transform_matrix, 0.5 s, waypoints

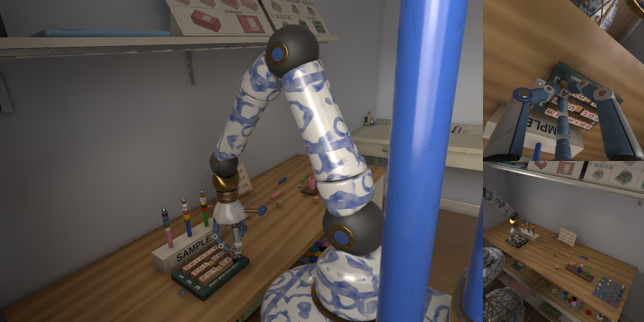R 390 7 56, -3 3 -100, -3 100 3, 15, tips 0 -14 145, 15 7 145, -14 7 145. Base. Camera -125 484 546, 65 -69 -32, -74 -66 -9
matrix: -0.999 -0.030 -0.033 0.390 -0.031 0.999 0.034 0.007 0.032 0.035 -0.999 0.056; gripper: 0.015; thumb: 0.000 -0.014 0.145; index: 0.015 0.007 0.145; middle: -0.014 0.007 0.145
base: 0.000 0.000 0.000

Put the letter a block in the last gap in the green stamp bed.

matrix: -0.999 -0.035 -0.033 0.390 -0.036 0.999 0.034 0.011 0.031 0.035 -0.999 0.050; gripper: 0.000; thumb: 0.000 -0.010 0.143; index: 0.005 0.005 0.141; middle: -0.003 0.003 0.140
